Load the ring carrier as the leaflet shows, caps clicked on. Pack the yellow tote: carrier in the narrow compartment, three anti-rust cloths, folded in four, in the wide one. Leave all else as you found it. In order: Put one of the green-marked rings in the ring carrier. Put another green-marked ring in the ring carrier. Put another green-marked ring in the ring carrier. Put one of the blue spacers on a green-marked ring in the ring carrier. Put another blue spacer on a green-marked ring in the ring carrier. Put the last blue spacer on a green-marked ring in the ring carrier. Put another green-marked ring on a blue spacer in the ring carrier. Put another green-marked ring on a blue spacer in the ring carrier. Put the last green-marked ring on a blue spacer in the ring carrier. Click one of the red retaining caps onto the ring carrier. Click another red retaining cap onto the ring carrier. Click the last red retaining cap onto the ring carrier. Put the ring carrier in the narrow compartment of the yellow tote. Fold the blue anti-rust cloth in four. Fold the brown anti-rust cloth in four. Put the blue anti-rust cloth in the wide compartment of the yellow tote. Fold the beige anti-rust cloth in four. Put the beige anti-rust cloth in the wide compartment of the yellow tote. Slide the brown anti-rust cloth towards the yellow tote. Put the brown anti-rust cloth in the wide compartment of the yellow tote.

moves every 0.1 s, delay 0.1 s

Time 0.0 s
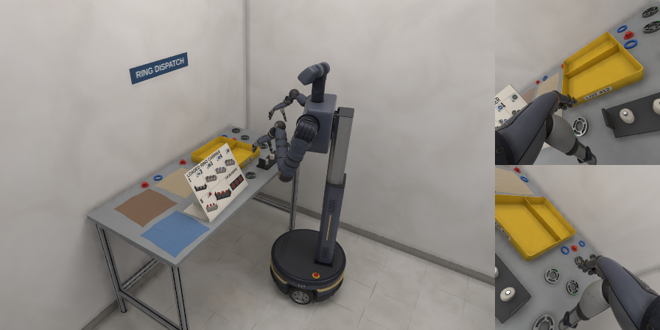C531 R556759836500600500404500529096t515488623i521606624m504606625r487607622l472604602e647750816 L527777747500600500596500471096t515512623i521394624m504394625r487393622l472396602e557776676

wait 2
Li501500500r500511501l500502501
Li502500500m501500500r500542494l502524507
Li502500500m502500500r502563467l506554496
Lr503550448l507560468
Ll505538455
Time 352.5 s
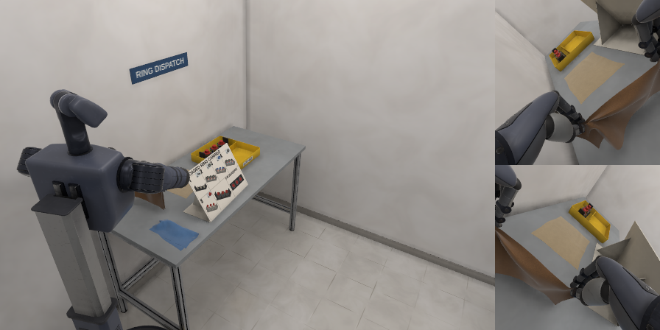C531 R380780645500600500547501588000t514541625i521553626m503552626r487547621l473549609e427713569 L337780674500600500436500423000t514461625i521449626m504450625r487453622l472451609e284719587

R501497501 L501496501
hold
hold
hold
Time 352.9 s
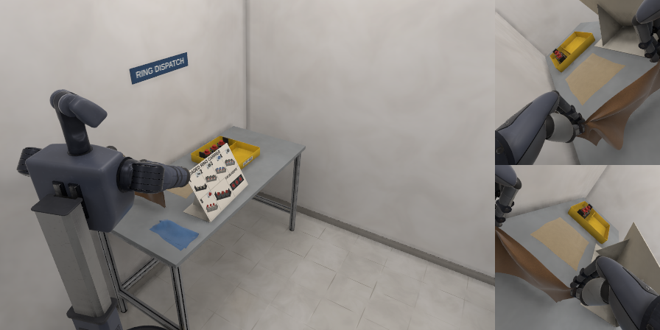C531 R380779646500600500547501588000t514541625i521553626m503552626r487547621l473549609e427712570 L337778675500600500436500424000t514461625i521449626m504450625r487453622l472451609e284718588

hold
hold
hold
hold
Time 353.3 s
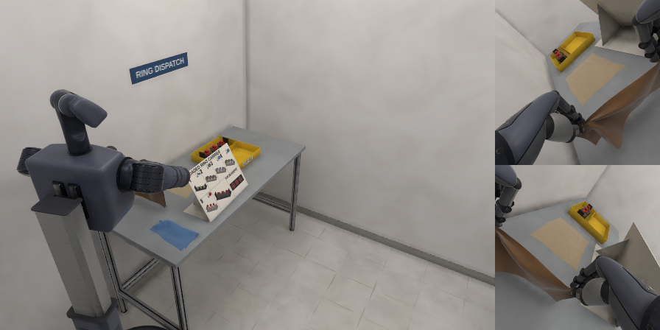C531 R380779646500600500547501588000t514541625i521553626m503552626r487547621l473549609e427712570 L337779675500600500436500424000t514461625i521449626m504450625r487453622l472451609e284718588

hold
hold
hold
hold
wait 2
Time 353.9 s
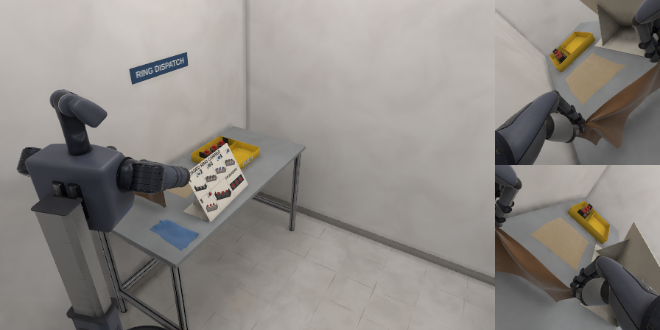C531 R380779646500600500547501588000t514541625i521553626m503552626r487547621l473549609e427712570 L337779675500600500436500424000t514461625i521449626m504450625r487453622l472451609e284718588

hold
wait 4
R499502497501500500500 L499502498
R497504495 L497504495501499499500
R496507492501500499500 L495507491
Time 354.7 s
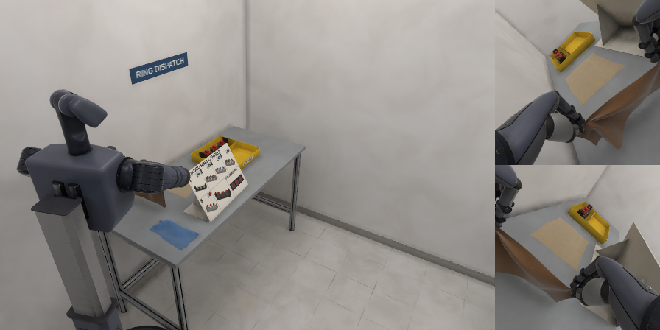C531 R380779645499600500547500588000t514541625i521553626m503552626r487547621l473549609e427713570 L337779674500600500436500424000t514461625i521449626m504450625r487453622l472451609e284718588

R494509490502500499500 L493509489502500499500
R492512487502500499500e499505497 L492512487502500498500
R492513485502499498500 L491513486502500498500
R492513485502499498500 L491513485502500498500
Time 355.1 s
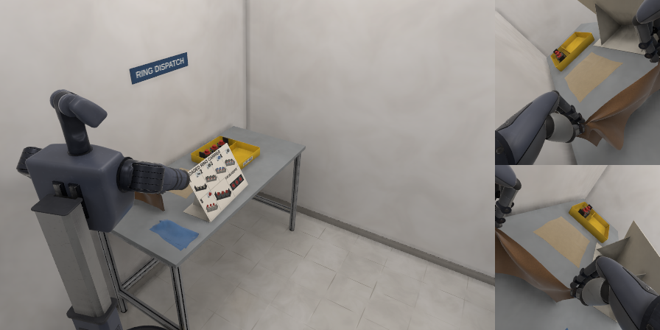C531 R378783641501600502547498588000t514541625i521553626m503552626r487547621l473549609e427715568 L335783670502600502436503423000t514461625i521449626m504450625r487453622l472451609e279722583

R491514485502500499500 L491513485
R491514486502500499500 L491514485502499499500e486504487
R491513486502500499500 L492514485502499498500
R492513485502499499500 L491514484502500498500
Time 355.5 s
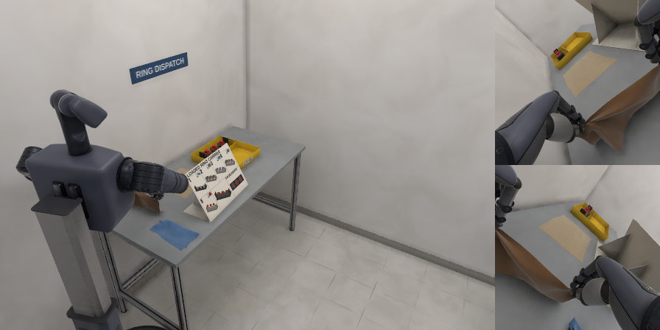C531 R374789635503600506547494588000t514541625i521553626m503552625r487547621l473549609e425719566 L331789664504600505437506423000t514461625i521449626m504450625r487453622l472451609e273724577

R492514485502499499500 L491513485502500498500
R492514486503500499500 L491513485
R491514485503500499500 L492514485501500499500
R491514485502500499500e492515487 L491514485502500498500
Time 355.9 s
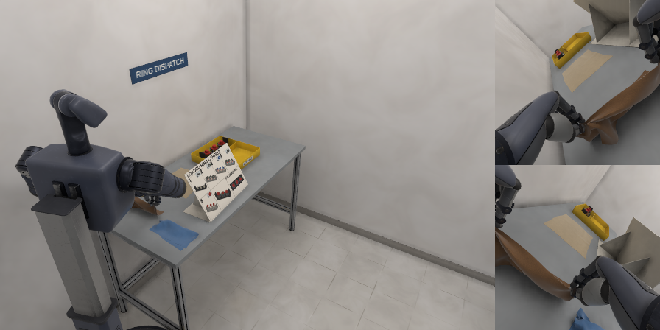C531 R371795629504599509546490588000t514541625i521553626m503552625r487547621l473549609e423723563 L327795657507600508437510423000t514461625i521449626m504450625r487453622l472451609e268726571

R491513485502500498500e491515486 L491514485502499498500
R492513485502499498500e491515486 L491513485502499498500
R492512486503499499500e491515485 L492512486503500498500
R492512486503500499500 L492512486503500498500
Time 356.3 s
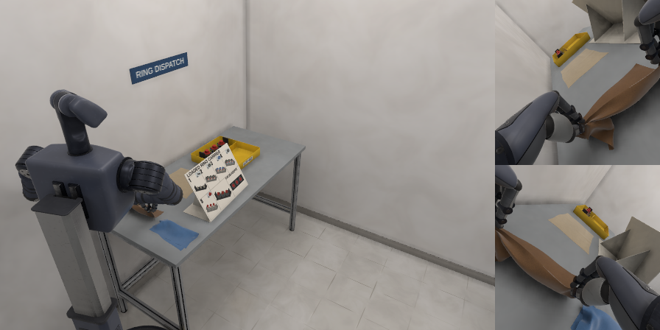C531 R367801623507599512545486588000t514541625i521553626m503552625r487547621l473549609e419729557 L324800651509599510438514423000t514461625i521449626m504450625r487453622l472451609e264728565

R492512486503500498500 L492512486502500498500
R492511486503500498500 L491512486502500498500
R491510486503500499500e490510488 L491510486503500498500
R491508487503500499500e491511485 L492509486
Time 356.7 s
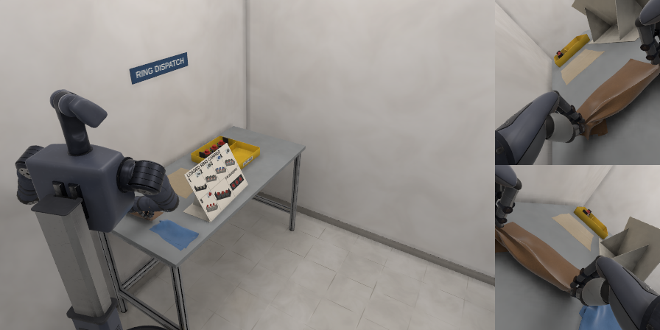C531 R364806617509598517545481587000t514541625i521553626m503552625r487547621l473549609e415733552 L320805645512598514439519423000t514461625i521449626m504450625r487453622l472451609e261729560

R492506487 L492506487501500499500
R493504487501500499500 L492504487501500499500
R493504488 L492504487501500499500
R492504488501500500500 L493504487501500499500
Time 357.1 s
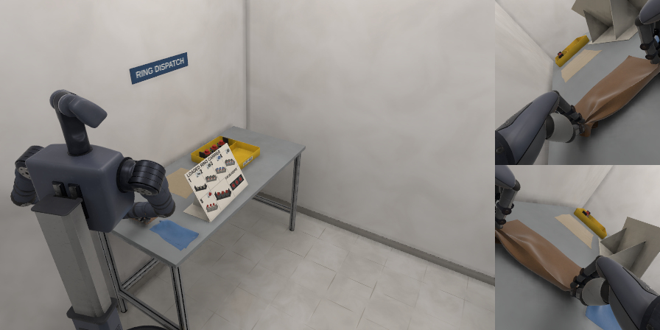C531 R360808611510598520544478587000t514541625i521553626m503552625r487547621l473549609e412737547 L316808639514598517439522424000t514461625i521449626m504450625r487453622l472451609e257728556

R492503487501500500500 L492503488
R492503487501500499500 L493503487501500499500
R493502489e494500499 L493503488
R494502491501500500500e496499501 L494503490
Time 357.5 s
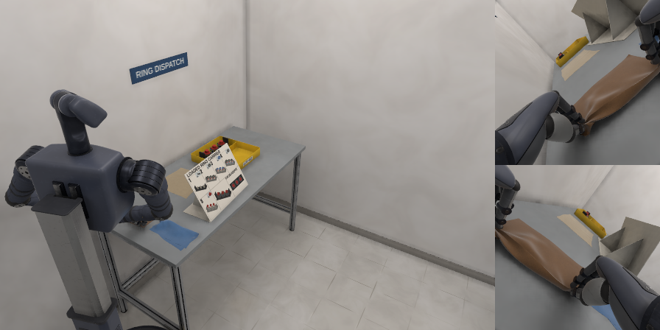C531 R357810606511597521544477587000t514541625i521553626m503552625r487547621l473549609e409738545 L313810634515597518439524424000t514461625i521449626m504450625r487453622l472451609e253726552

R496502494 L496502494
R498502496 L498501497
hold
L500500499
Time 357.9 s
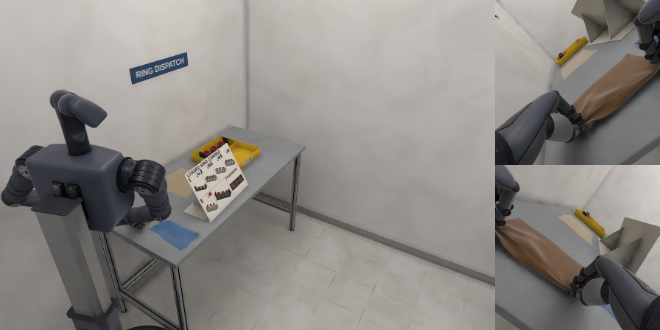C531 R355811603511597522544476586000t514541625i521553626m503552625r487547621l473549609e408738544 L311811631515597519439524424000t514461625i521449626m504450625r487453622l472451609e251725551

hold
hold
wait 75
R501496501 L501496501
R501492502499500500500e505502498 L502492502499500501500
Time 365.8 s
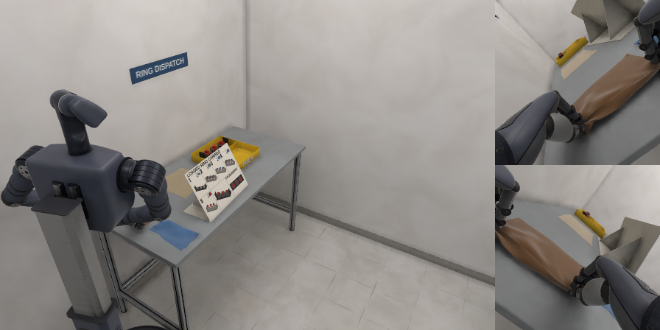C531 R355811603511597522544476586000t514541625i521553626m503552625r487547621l473549609e408738544 L311811631515597519439524424000t514461625i521449626m504450625r487453622l472451609e251725551

R502488503497500501500e507503496 L503487503498500502500
R503484503497500502500 L503484504498500502500
R504480506497500502500 L503480506497500502500
R505479508496500502500 L504479507497500503500
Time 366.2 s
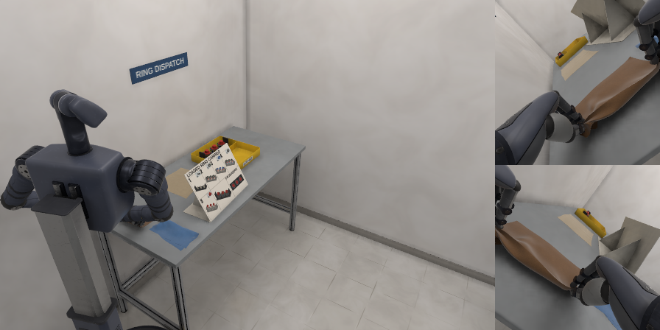C531 R355806604509598519544479587000t514541625i521553626m503552625r487547621l473549609e411739544 L312806632513598516439521424000t514461625i521449626m504450625r487453622l472451609e252727548

R507478510496500502500 L505477510497500503500
R508477512497500501500e513490515 L507477511497500503500
R509476513497500501500e513488517 L508475514497500502500
R509476514496500502500 L510475514497500502500
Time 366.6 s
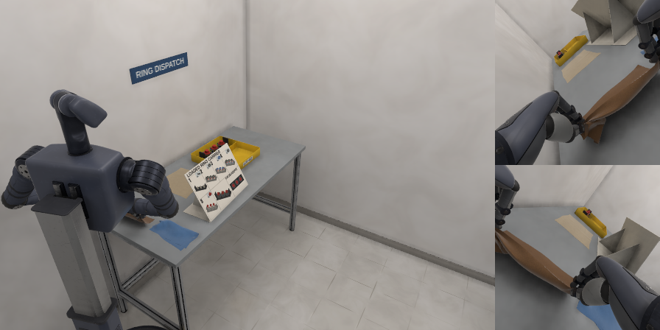C531 R358796608507599514545485588000t514541625i521553626m503552625r487547621l473549609e417736548 L314797636509599512438515423000t514461625i521449626m504450625r487453622l472451609e252726550

R510477516496500502500 L510476516497500503500
R511478518496500502500 L511478517497501503500
R512481520497500502500 L513481520497501502500
R515485523497500501500 L515485523497500502500
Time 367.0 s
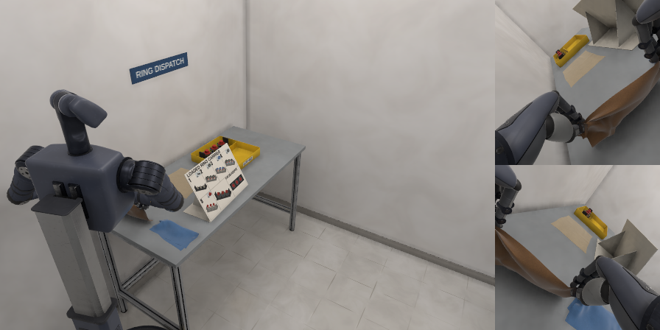C531 R362786615504600508545491589000t514541625i521553626m503552625r487547621l473549609e421732553 L318786642506600507437509423000t514461625i521449626m504450625r487453622l472451609e255725557

R517489525 L517489526
R518492528498500501500e508488512 L517492528499500501500
R518495528e507487512 L518494528499500501500
R519495528499500501500 L518495528499500501500
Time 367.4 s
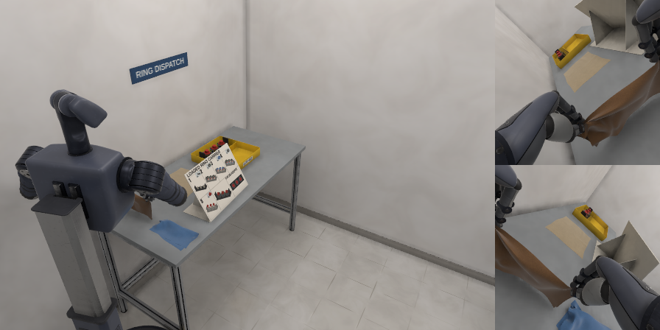C531 R368781625502600504545495589000t514541625i521553626m503552625r487547621l473549609e425728558 L325781653504600504437505422000t514461625i521449626m504450625r487453622l472451609e264726567

R518496528499500501500 L518495529499500501500
R518496528498500501500 L517496528499500502500
R516496525 L516496525
R515496522499500500500 L514497522499500501500
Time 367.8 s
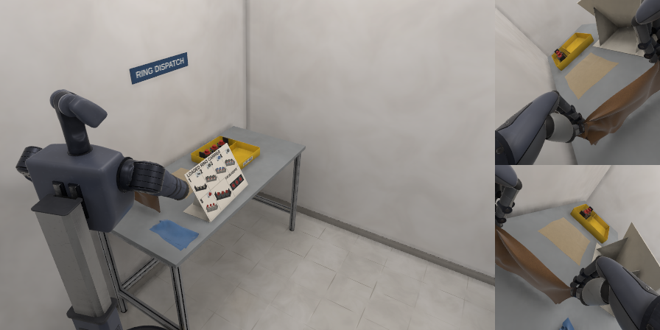C531 R376780638501600502545498589000t514541625i521553626m503552625r487547621l473549609e426723562 L332780665502600502437502422000t514461625i521449626m504450625r487453622l472451609e276724578

R512497518 L511497518
R509497515500500501500 L509497515500500501500
R506498510 L506498511
R504499506500500500500 L505498507
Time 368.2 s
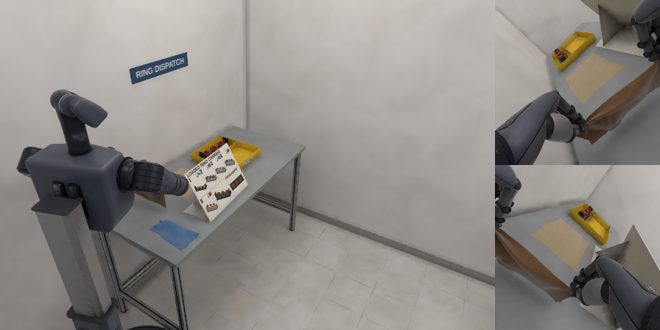C531 R381778646500600500545499589000t514541625i521553626m503552625r487547621l473549609e426720565 L337779674501600500437501422000t514461625i521449626m504450625r487453622l472451609e285721586

R503499503
R501499501
hold
hold
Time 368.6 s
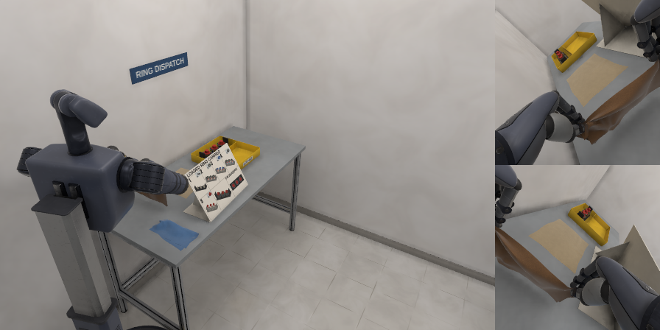C531 R383778648500600500545500589000t514541625i521553626m503552625r487547621l473549609e425719565 L339778676500600501437501423000t514461625i521449626m504450625r487453622l472451609e288721587

L500500501
hold
hold
hold
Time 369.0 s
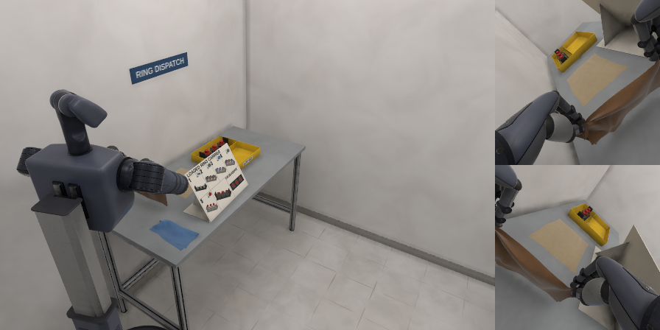C531 R383778648500600500545499589000t514541625i521553626m503552625r487547621l473549609e425719565 L339778676500600501437501422000t514461625i521449626m504450625r487453622l472451609e288720587

hold
hold
hold
hold
R499503498 L499503497
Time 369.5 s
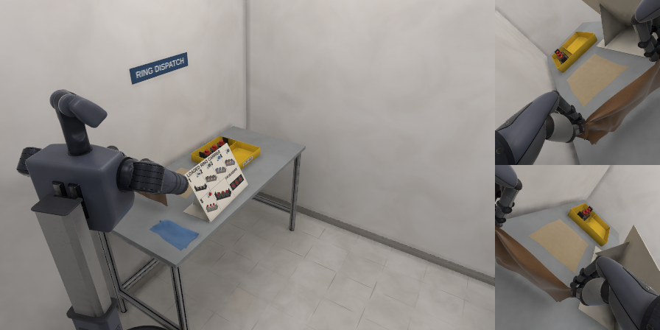C531 R383778648500600500545499589000t514541625i521553626m503552625r487547621l473549609e425719565 L339778676500600501437501422000t514461625i521449626m504450625r487453622l472451609e288720587

R498507496 L498506495
R497510494501500499500 L496510494501500499500
R496512493 L496512493
R495513492502500499500e499505497 L495513492501500499500
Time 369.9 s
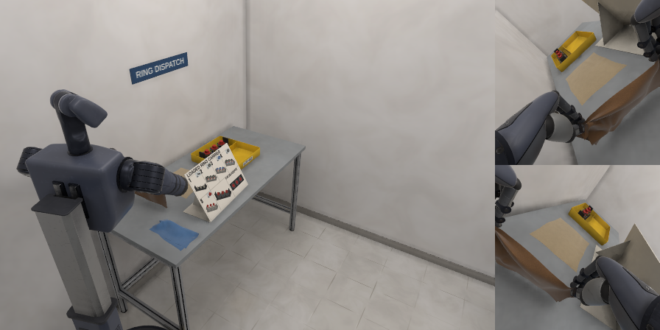C531 R382781646501600501545498589000t514541625i521553626m503552625r487547621l473549609e425720564 L338781674501600501437502422000t514461625i521449626m504450625r487453622l472451609e287722586

R495512491 L494513491501500499500
R494511489502500499500 L493512489502500499500
R492511486 L492510486502500498500
R490510484502500499500 L491509484
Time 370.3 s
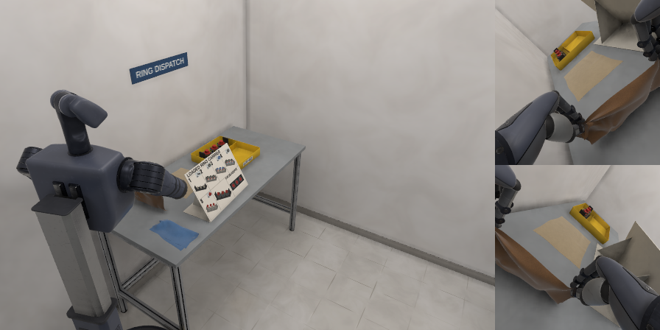C531 R379787642502600504545495589000t514541625i521553626m503552625r487547621l473549609e424723563 L335787670502600504437504423000t514461625i521449626m504450625r487453622l472451609e283725581

R490508484502500499500 L490508484502500498500
R489508483502500499500 L490508484
R490508483502500499500 L490508483502500498500
R490508483502500499500 L490508484502500498500
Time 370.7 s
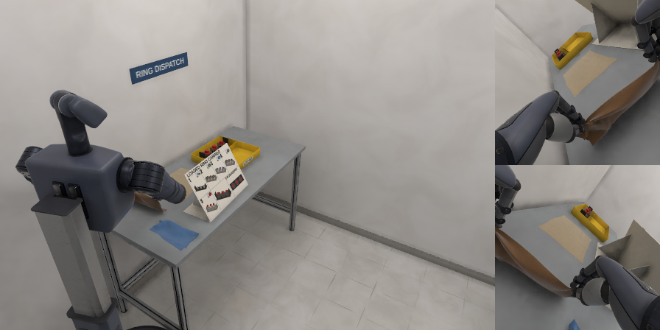C531 R375790635504600507545492589000t514541625i521553626m503552625r487547621l473549609e423727559 L331790663505600506437508423000t514461625i521449626m504450625r487453622l472451609e277728574

R490508484503500499500 L489509483502500499500
R489509484502500499500 L490509484502500499500
R490510484502500499500e495505494 L490509484502500498500
R491511484502500499500e495504494 L490510485
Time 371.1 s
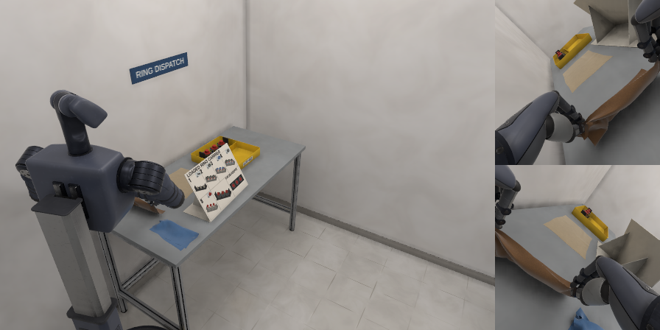C531 R370794628505599510545488588000t514541625i521553626m503552625r487547621l473549609e422730555 L327794656507599510437512423000t514461625i521449626m504450625r487453622l472451609e270731567

R491511485502500499500e494506494 L490511485501500499500
R491511485502500499500 L491512485501500499500
R491511485502500499500 L491512484501500498500
R490511485502500499500 L491511485502500498500
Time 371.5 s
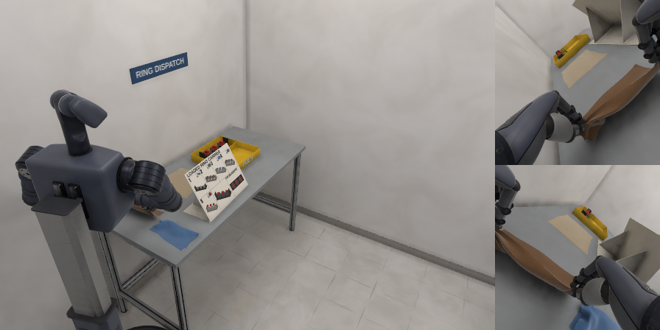C531 R366799622507599514545485588000t514541625i521553626m503552625r487547621l473549609e419733553 L323799650509599511438515423000t514461625i521449626m504450625r487453622l472451609e266731561

R491512484 L491511485502500499500
R491511485501500499500 L491511485502500499500
R491511485502500499500 L490512485
R491511485502500499500 L490512485501500499500
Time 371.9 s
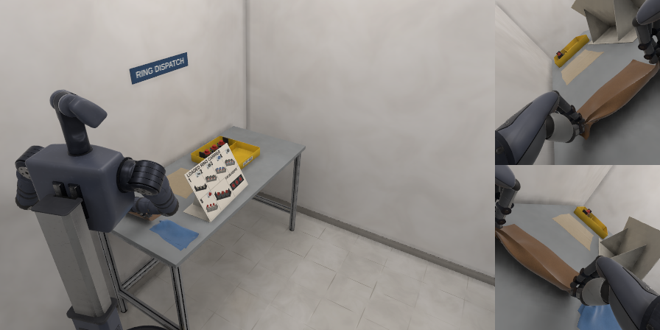C531 R362804615508598516545482588000t514542625i521553626m503552625r487547621l473549609e416736549 L319804643511598514438518424000t514461625i521449626m504450625r487453622l472451609e262732555

R491512485502500499500 L491511486501500498500
R491509487502500499500 L492509487502500498500
R492508488502500499500 L492508488
R493506489502500499500e493501497 L494507488501500499500
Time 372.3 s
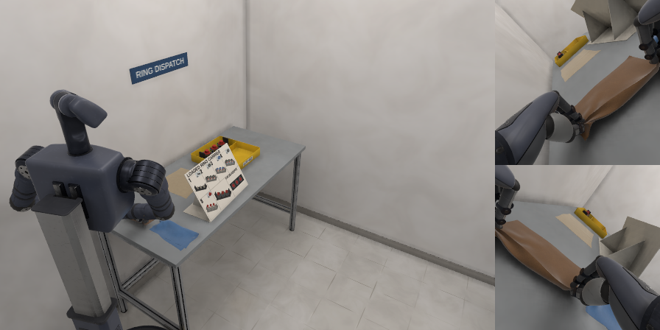C531 R359808610509598519545479587000t514542625i521553626m503552625r487547621l473549609e412738545 L315808637513598516438521424000t514461625i521449626m504450625r487453622l472451609e258731551

R494505489 L494505490502500499500
R495504491501500499500 L494504491501500499500
R496504493501500499500 L496503493501500499500
R498502496 L498501496
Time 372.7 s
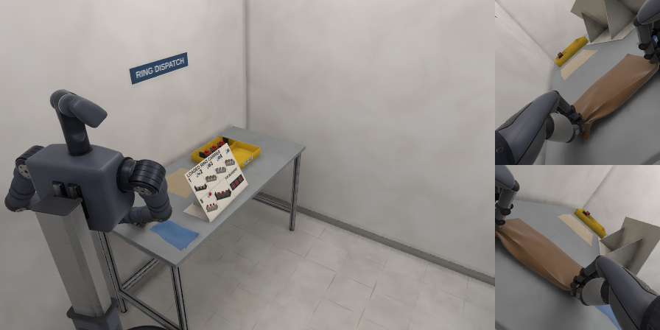C531 R356810605511597521544476587000t514542625i521553626m503552625r487547621l473549609e409739543 L313810633515597518439523424000t514461625i521449626m504450625r487453622l472451609e255729548

L499501499
R500500500
L500500500
hold
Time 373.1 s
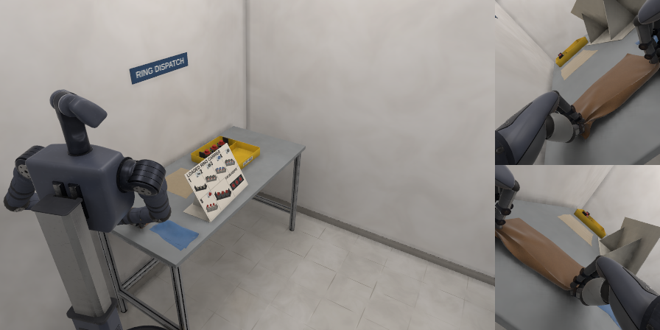C531 R356811605511597521544476586000t514542625i521553626m503552625r487547621l473549609e408739543 L312811633515597519439524425000t514461625i521449626m504450625r487453622l472451609e254729548

hold
hold
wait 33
Rt505529485i499484492m501494496r500504501l499503501 Lt505469485i499516493m500506496r500497500l499496501
Rt503508495i500499498m501506499r500509501l498510501 Lt503491495i500497500m500493499r500488501l498490501
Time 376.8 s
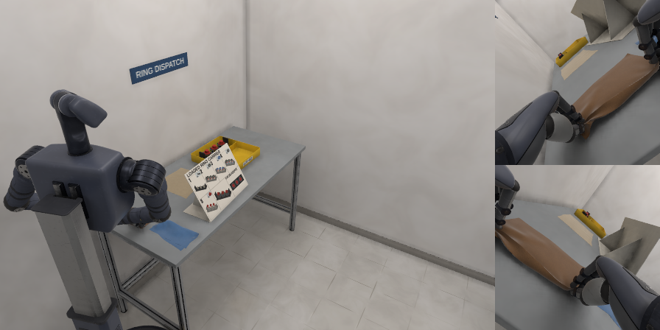C531 R356811605511597521544476586000t514542625i521553626m503552625r487547621l473549609e408739543 L312811633515597519439524425000t514461625i521449626m504450625r487453622l472451609e254729548

Rt501486500i499515500m501513500r499520502l499521500 Lt502511499i502484500m500480501r500479501l499479501
Rt500478500i497518500m501515500r500520500l500518500 Lt502518500i503482499m501484500r500484500l501478500
Rt500477502i498517500m500515501 Lt501521501i502483498m500485500r501492499l502486499
Rt500489501i499508500m500508501r501507499l501507499 Lt500510501i500492500m500494500r500493499
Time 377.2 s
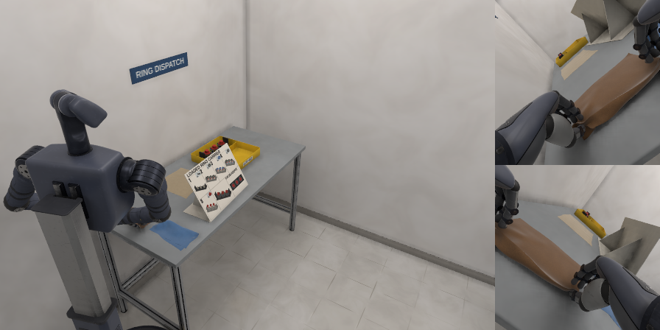C531 R356811605511597521544476586016t515533624i522564626m504564625r487565623l471567610e408739543 L312811633515597519439524425018t515468624i521436626m504434626r487435622l471432611e254729548

Rt500497500i499502500 Li500498500l501499499
Ri500499500
Lr500499500
hold
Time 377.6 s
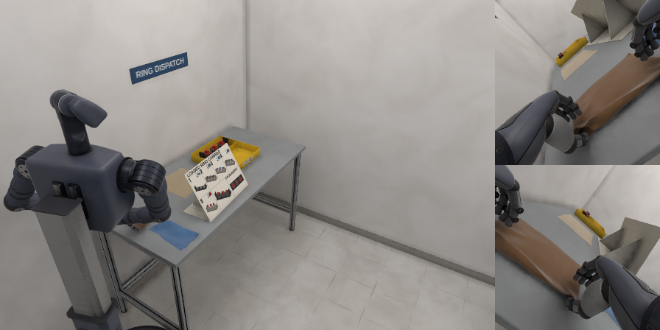C531 R356811605511597521544476586034t515522624i521571625m504572626r488572622l472574609e408739543 L312811633515597519439524425035t515478625i521429625m504428626r487428621l473426609e254729548

hold
R499497497t500497500i500503500m500503500r500503500l500503500 L499497498t500503500i500497501m500497500r500497500l500497500
R498495495t500496500i500504500m500504500r500504500l500504500 L498494496t500504500i500496501m500496500r500496500l500496500
R498492494t500493500i500507500m500507500r500507500l501506500 L497492494t500507500i500493500m500493500r500493500l500492500
R499490494499499501500l500505500 L498490495499499500500l500494500
R501486496498498501500 L500487496498497501500
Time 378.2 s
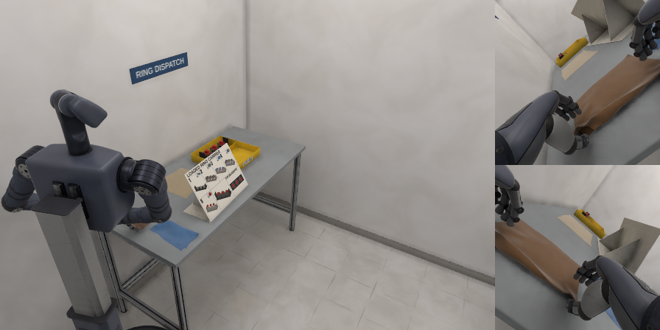C531 R355809603511597521544476586043t515518624i521576625m504576626r488576622l472578609e409740542 L311808631515597519439524425043t515482625i521424626m504424626r487424622l473422609e253728546

R504483497497498502500t500497500i500503500m500502499r500502500l500503500 L503483497497496502500t500502500i500498500m500498500r500498500l500498500
R508483497496497502500t500495500i500505500m500504499r500505500l501503500 L504483498496495503500t500505500i500495500m500496500r500495500l500496500
R509485497496496502500m500504500l501503500 L504484499496494503500i500496500m500496500
R511489497497494501500l500503500 L505488499497493502500
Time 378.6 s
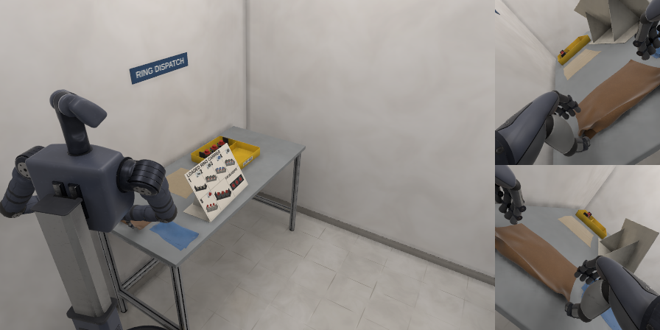C531 R356802601508598518542481589052t515513624i521581625m504580625r488581622l472583609e416740543 L312802630512598515443519420052t515487625i521419625m504420626r487419621l472416609e254731540

R513492497497491500500e528495505 L506492500498491501500
R517493497497488500500e533493505 L507494500498490501500
R520493497497487501500e537491502 L508494500497490501500
R521493495497487501500e538490500 L508494500497490501500
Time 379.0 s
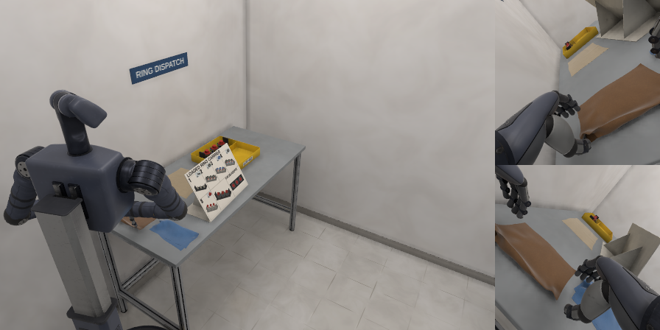C531 R362798600505599514530485594058t515510624i521583625m504583625r488584622l472586609e428738545 L314798629508599513453515413058t515490625i521417625m504417626r487416621l472414609e261737534

R521493495497486500500 L509494500498490502500
R521492496497486500500 L508494499498489502500
R520493496497486501500 L507494500498489501500
R519493496497488501500 L508494500497490501500
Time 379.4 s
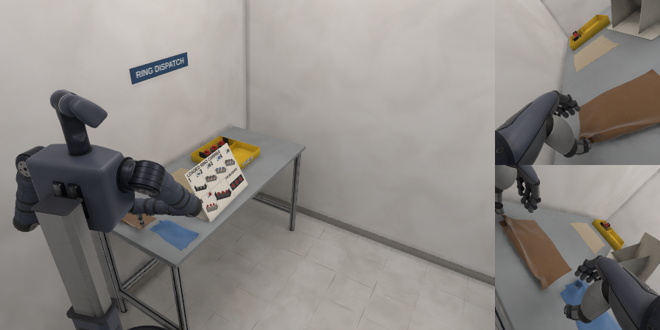C531 R371795598502599511510489599058t515510624i521583625m504583625r488584622l472586609e444733545 L317795629504599510467510406058t515490625i521417625m504417626r487416621l472414609e271743531

R517494496497489500500 L508494500497491501500
R514495497498491500500 L507495500498492501500
R511496498498493501500 L506496500499493501500
R507497499498495501500e512490502 L504497500499494501500
